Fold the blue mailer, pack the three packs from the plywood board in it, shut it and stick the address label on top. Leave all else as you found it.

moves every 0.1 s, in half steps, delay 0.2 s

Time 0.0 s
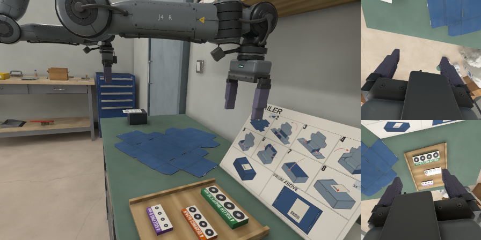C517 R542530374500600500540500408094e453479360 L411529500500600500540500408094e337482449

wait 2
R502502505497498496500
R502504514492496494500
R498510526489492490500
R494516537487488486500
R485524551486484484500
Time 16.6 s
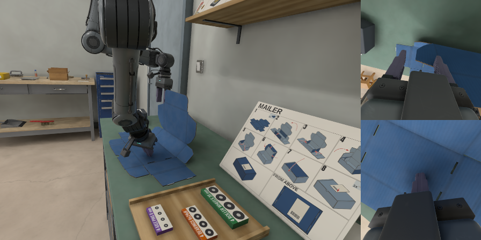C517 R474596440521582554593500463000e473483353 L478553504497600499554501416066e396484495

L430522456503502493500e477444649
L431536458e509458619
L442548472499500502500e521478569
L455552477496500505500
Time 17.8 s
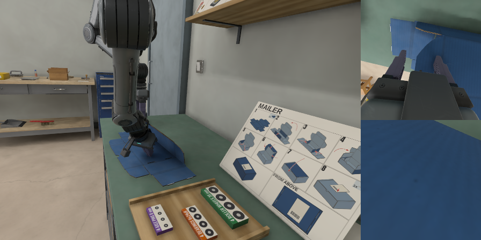C517 R474596440521582554593500463000e473483353 L453568489501600500552499415066e385471533

L539428527513500484500
L552420537512502481500
L558428537511502483500
L555426534511500485500
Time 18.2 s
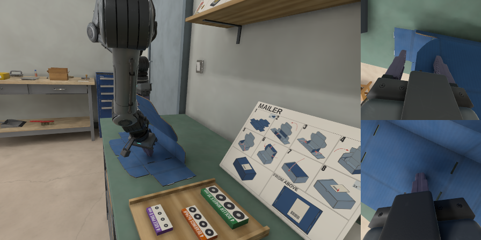C517 R474596440521582554593500463000e473483353 L459558493509599506552500415066e387469539

L541428526508504486460
L503464499504526491460
L464508477502548496460
L448532470500560500500
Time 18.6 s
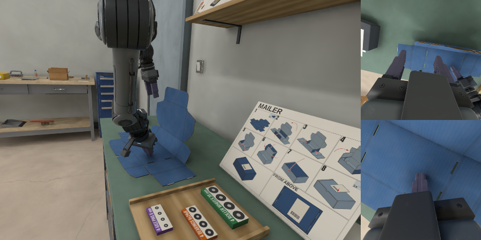C517 R474596440521582554593500463000e473483353 L469543498521597511548500412066e393464550

L447536467500562500500e534484527
R500500500 L454538459499562502460e526498511
R493488497497502503540 L468542463500560500460
R464476483486516512500 L483550458500560500471
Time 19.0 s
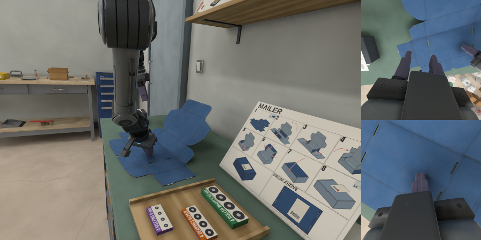C517 R474596440521582554593500463000e473483353 L458549491524597502506500400036e404458561

R431472467474530520500 L495556459499562502500
R412478466468538524500 L503558460499562502500
R410486471468538526500e446502506 L507560462500560500500
R407500479468538526500e442508524 L509560463500560500500
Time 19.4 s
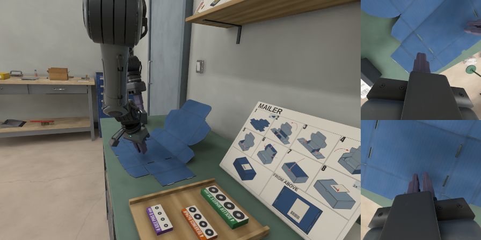C517 R464591436519590539586504449019e469482349 L456561483522597491460500408000e409462560

R407514485468538526500e435512542 L512560462499558502500
R402522492468538526500 L512564462499554502500
R407522494468536524500 L516572457499544502500
R441514495481522514500 L527586451500524500500e554546433
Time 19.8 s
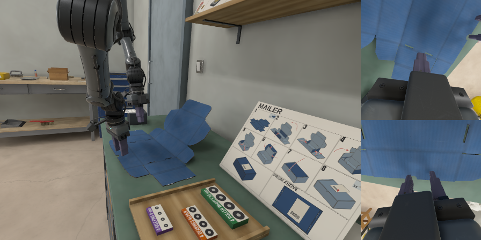C517 R444592431508599512567504426040e456483353 L458574474516597482424500435000e418469554

R481504499494506504500 L534590449500508500500
L525558465
hold
L498502506
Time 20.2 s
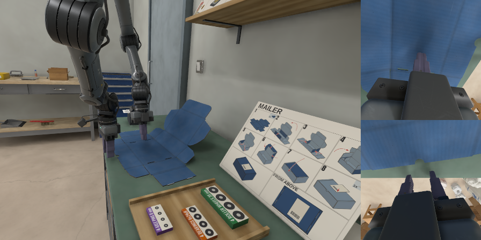C517 R434594430500600500556500417040e446484362 L464592464512597479414500448000e429478540

hold
hold
hold
R509506504 L500510500
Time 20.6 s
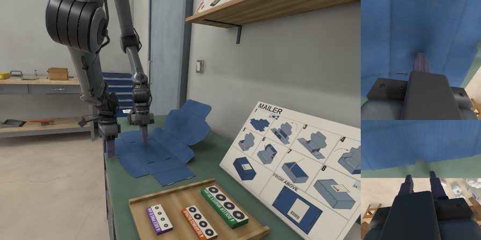C517 R434594431500600500556500417040e446484362 L464593464512597480414500448000e430480537

R516510504 L500520500
R512514503 L500520500
R504518502 L498516499
R499518502 L498512499
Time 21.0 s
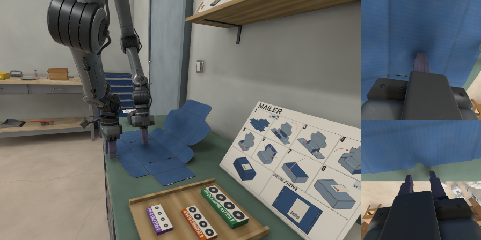C517 R436596431500600500556500417040e446484362 L464596464512597480415500448000e430480535

R501514498 L500512500
hold
hold
R504502500
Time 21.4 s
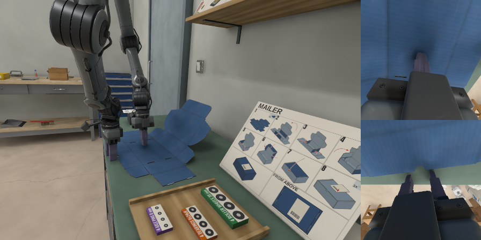C517 R436598432500600500557500418040e446485364 L464597464512597480414500448000e431481534

R506500500
R511500505501498498500 L500512500498498499500
R513500505502498496500
R513500505502498494500
R512500507502498494500
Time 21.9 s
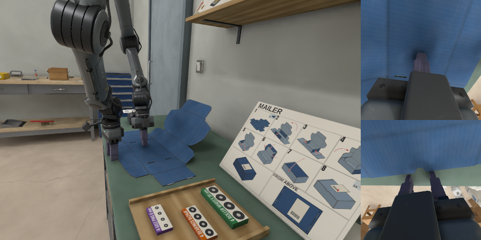C517 R436598432500600500557500418040e447485365 L464597464512597480415500448000e431481534

R512498507498498495500
R512498507492500492500
R512496507491500490500
R512498507493502491500
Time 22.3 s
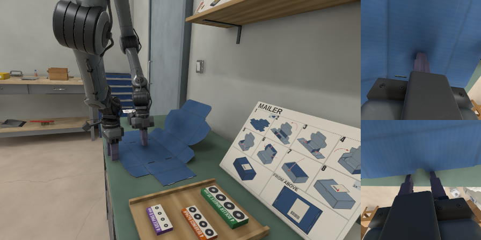C517 R437598432502600500558498419040e447485365 L464597464513597480415500447000e430481534

R512498507497508492500
R510500506500514494500
R510500506502516496500
R508502506504516495500
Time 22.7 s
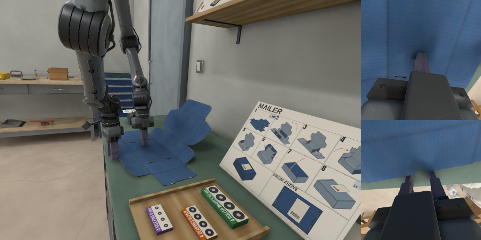C517 R437598433507600493555490417040e447486370 L464597464513597480415500447000e430481534

R510500506513508495500
R512500507521498496500
R514498508522494488500
R514494508521494481500
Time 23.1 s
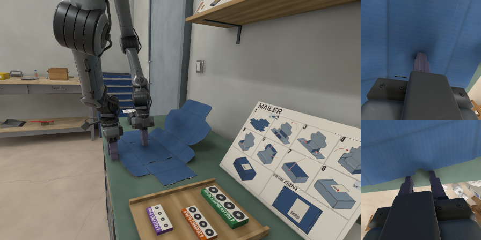C517 R437598433508600498549494413040e445486369 L464597464513597480415500447000e431481534

R513492510519496475500
R511490509520500472500
R511488511522500468500e489500515
R511488511522500468500e484502524
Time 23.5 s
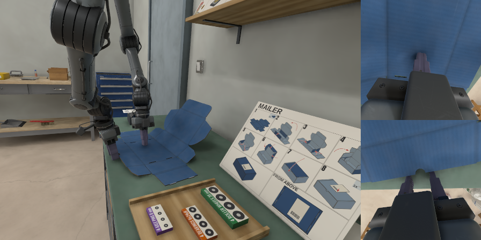C517 R438597433521597512553499415040e446485365 L465597464513597480415500447000e431481534

R512486512519502469500e478500528
R512482512519502471500
R514482512516500476500
R514482512514500482500
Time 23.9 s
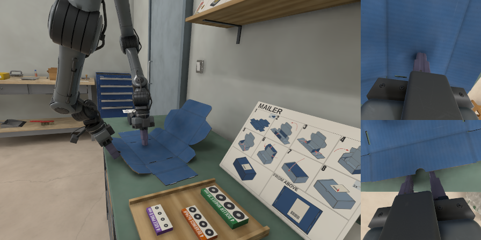C517 R439595433542587525553499415040e442485369 L465597464513597480415500447000e431481534

R517482516510502487500
R521482517
R532474522503500497500
R542470524
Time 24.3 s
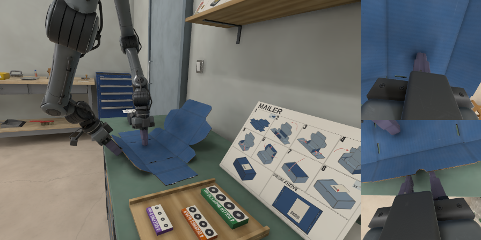C517 R442591435552580531553499415040e438484372 L465597464513597480415500447000e431481534

R549474529
R552484530501502498500
R554496531
R550504531e530508517
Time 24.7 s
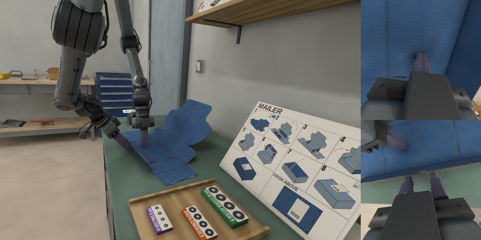C517 R450586441552579532553500415040e444485368 L465597464513597480415500447000e431481534

R549516529
R545524523
R527518513
hold
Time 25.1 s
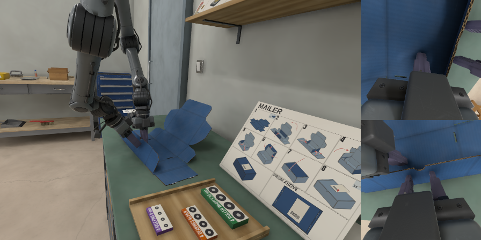C517 R460588447552579532553500415040e449487371 L465597464513597480415500447000e431481534

R504502500
hold
hold
R479486483500498500500
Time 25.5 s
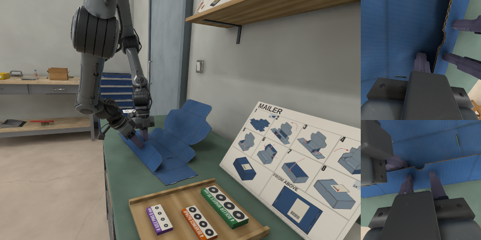C517 R462590448552579532553500415040e450487373 L465597464513597480415500447000e431481534

R454474466499496502500
R435484453496498505500
R439498453493496506460e485492472
R469496448490474502500e528494449
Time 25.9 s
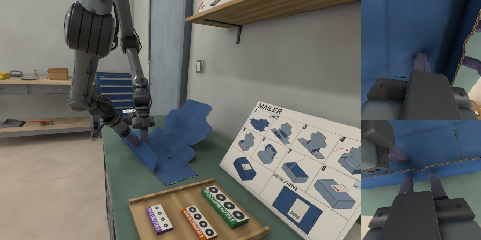C517 R455586443551580533555500416040e449486369 L465597464513597480415500447000e431481534

R510490439486450496500
R529490436486440492500
R527494440486438492500
R528506442486436492500
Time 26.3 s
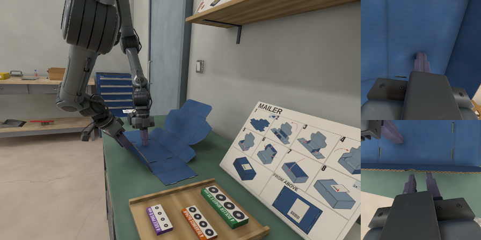C517 R452585432542583538574493433019e454485358 L465597464513597480415500447000e431481534

R530516443486436492500e587474456
R530522443486438492500e583472467
R531526441486438492500e575472475
R532528444485438494500e572472482
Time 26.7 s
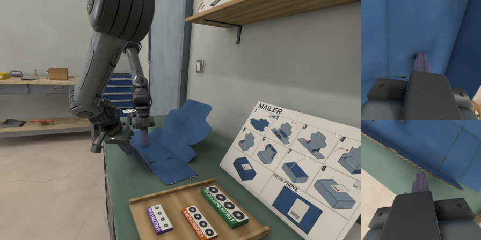C517 R458587420527585546595482476000e473479344 L465597464513597480415500447000e430481534

R537526448483438493500e569472490
R542526450486438492500e566474497
R545524458487442495500
R551516491487462501500
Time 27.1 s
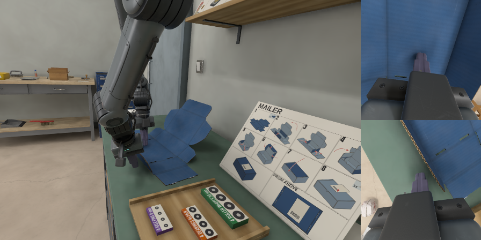C517 R466593408511589545594476524000e489473340 L465597464513597480415500447000e431481534

R551508528487482510500
R543504553483490519500
R535502558477492523500
R514502564471492523500
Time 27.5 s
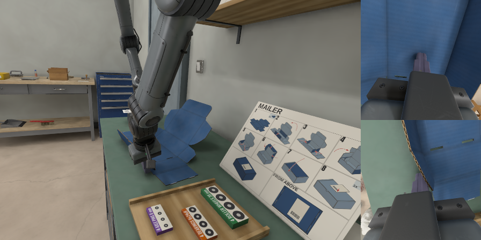C517 R477596409497593537585482549000e501469343 L465597464513597480415500447000e431481534

R494502567467490523500
R476500568468492519500e516526608
R463500563472496510500e498528603
R447500554479500493500
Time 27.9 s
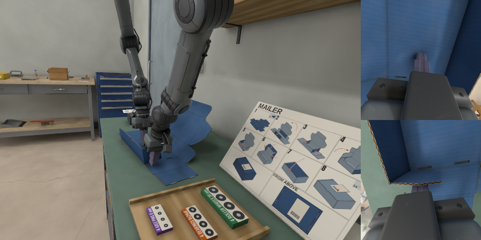C517 R479596420481596519583505556000e509472359 L465597464513597480415500447000e431481534

R442502545486502481500
R458502524491502485500
R481498509
hold
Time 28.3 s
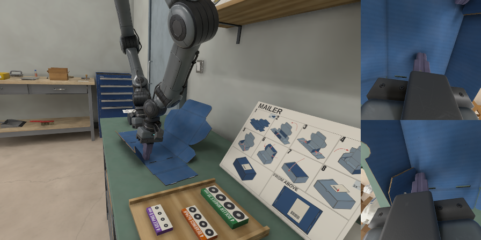C517 R470597432486599502582511556000e506477376 L465597464513597480415500447000e431481534

hold
hold
hold
R519456495506500507500
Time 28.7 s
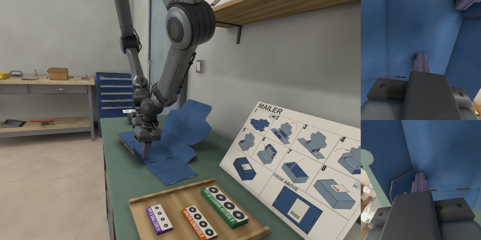C517 R469597432487599501583510555000e504478377 L465597464513597480415500447000e430481534

R542410492510500513500
R558392485513500510500e564442425
R555400482515502506500e554438423
R571440458516502502500
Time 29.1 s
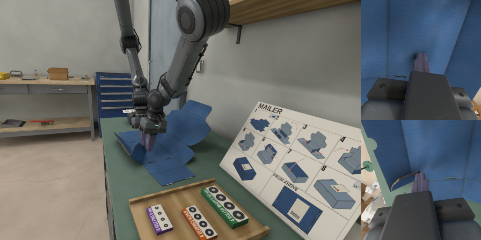C517 R475584431482598506582512556000e510474370 L464597464513597480415500448000e430481534

R591488436517502501500
R604528443518504499500
R609550467520504500500
R608560495519502501500
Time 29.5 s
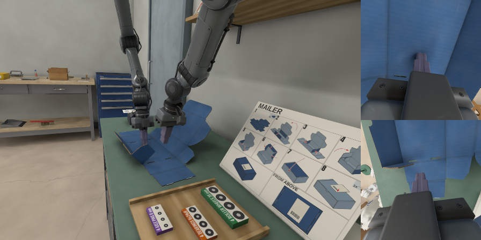C517 R489574423480597517583507556000e518461352 L464597464512597480415500447000e430481534

R609562515516502502500
R601558538513502505500e512528581
R590554548512500507500e512530607
R555540549510500506500e500526595
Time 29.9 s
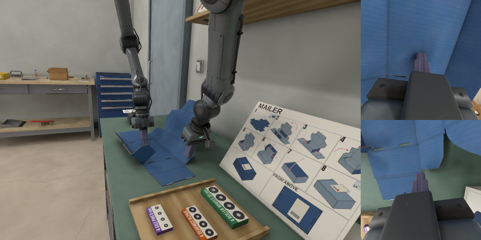C517 R513586421480593530584500555000e519462354 L464597464512597480415500447000e430481534

R515528537510502506500
R482516512509504499500
R466506488508504492500
R461498475507508488500
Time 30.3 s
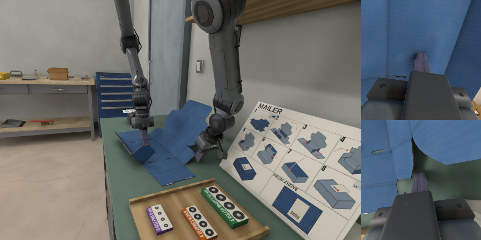C517 R524596432475588540584500554000e519468374 L464597464512597479415500448000e430481534

R452498476508510486500
R443498481509510484500
R441496491511510483500
R431488510507508483500
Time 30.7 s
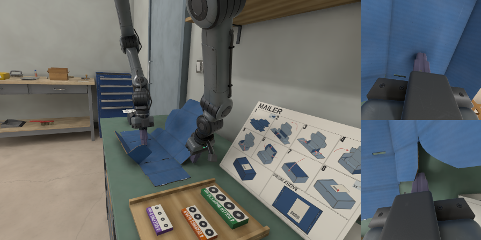C517 R518594428487588547587487548000e515468361 L464597464512597480415499448000e430481534

R418482531502506484500 L503512497499500497500
R414484551494502484500
R417494574486500486500e484530534
R427518589479500483500e481546572
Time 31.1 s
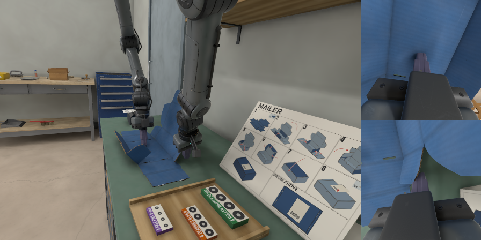C517 R510589427504587549587473541000e509467349 L464597464511598481415500448000e430481535

R504506500502500501510e500498496 L494500508500500500500
R539482453511500509505
R537488453504502502500
R491500511
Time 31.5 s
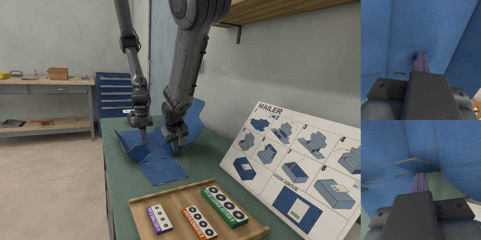C517 R505587432507589545586472542000e507470352 L462597467510598483415500448000e430481535

hold
hold
hold
hold
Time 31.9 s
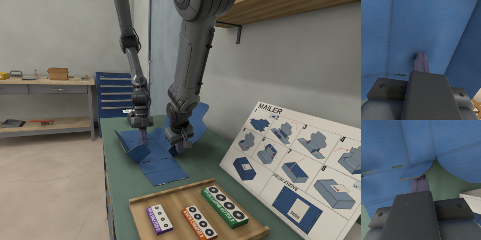C517 R505586432506588547586472542000e508468348 L463597465511598481415500448000e430481535

R491508496502506501500 L500504500
R480514490506510502500 L500508500
R476516486506512502500 L500512500
R479514489504514502500 L500516500
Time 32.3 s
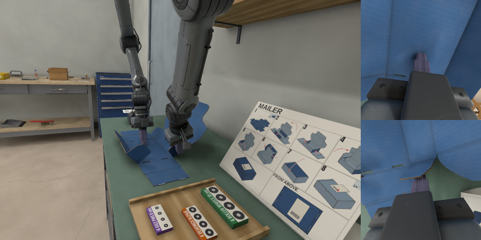C517 R504587431507588547588472539000e507468348 L463597465511598481415500448000e430480535

R472506506500508500500
R463498521494502498500
R465498533488500493500
R468504536480500490500
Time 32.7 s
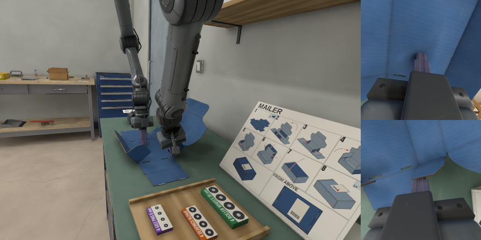C517 R498589431510587548590472533000e502471347 L463597465511598481415500448000e430481535

R477510540475500487500
R486516540475500487500
R494518530480500490500
R500516520485500494500
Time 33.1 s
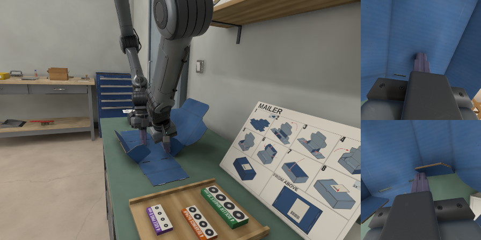C517 R492591439517592534588470537000e499476355 L463597465511598481415500448000e430481535

R503514514489500495500
R504512517492500494500
R501510518493500495500
R501508518494500498500
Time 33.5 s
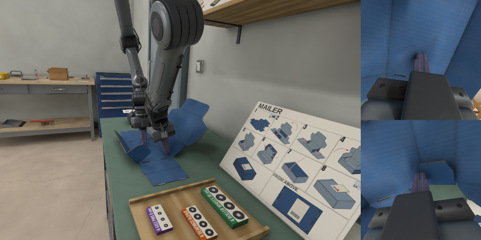C517 R492594444522594524586470540000e496480365 L463597465511598481415500448000e430481535

R500504511
hold
hold
hold
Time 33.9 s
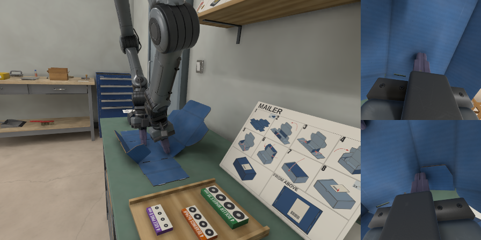C517 R492595447524595521586469541000e495482371 L463597465511598481415500448000e430481535

hold
hold
R502502496
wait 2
R479484483498498516500e510490476
R456462471494496530530e512484451
R441446471492498525500e501488451
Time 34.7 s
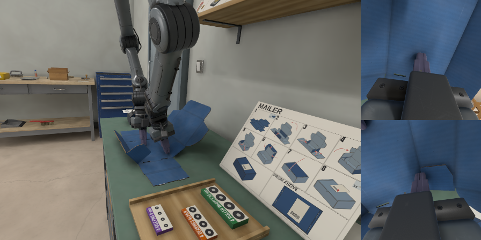C517 R492596447523595522586469541000e495482371 L463597465511598481415500448000e430481535

R422442479492498514500e490496461
R414444477492498508500e483498467
R414450473491500507500e479500472
R409468464491500507500
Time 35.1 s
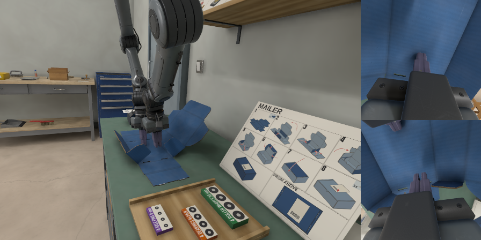C517 R479585442507598517589486544012e495479361 L463597465511598481415500448000e430481535

R406490455491498507500
R406500450491498507500
R414504456493500506500
R447520471496500505500
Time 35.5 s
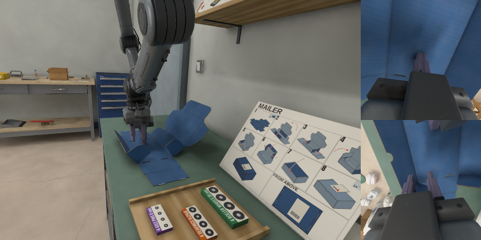C517 R459578434502599511589493545030e490480356 L463597465511598481415500448000e430481535

R485536489497500501500
R507540503
R515534506
R529514514
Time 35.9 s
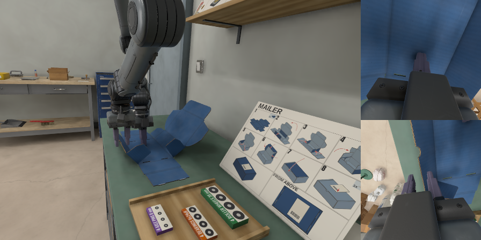C517 R448582428499600507589497546030e486481356 L463597465511598481415500448000e430481535

R541496517
R549490523
R547492522500500500470
R522496509
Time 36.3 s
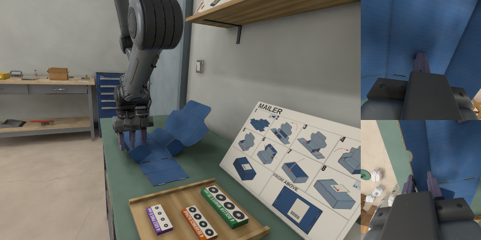C517 R453586431499600507589498546030e486482358 L463597465511598481415500448000e430481535

R495500496
hold
R497500497
hold
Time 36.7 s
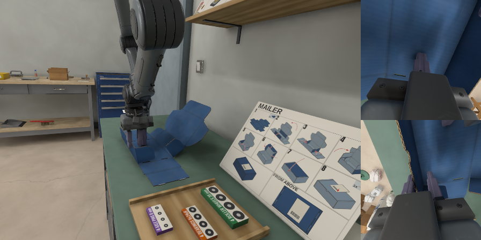C517 R458585434499600507589498546030e487482359 L463597465511598481415500448000e430481535

R501502498
R497506497e506500507
R497512497
hold
